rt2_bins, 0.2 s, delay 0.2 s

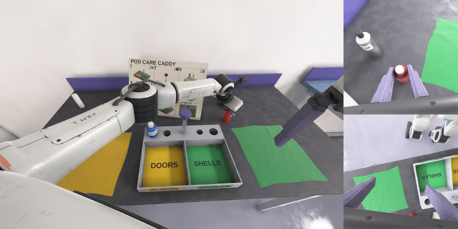R 379 -240 279, 0 0 -100, 0 100 0, 128. L 683 -123 76, 45 -37 -82, -64 -77 0, 33. Base. Head 18 46. Camera 147 25 533, 66 21 -72, 31 -95 0

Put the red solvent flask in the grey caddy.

0 128 128 128 128 128 128 0 111 135 150 128 128 121 207 128 128 128 128 128
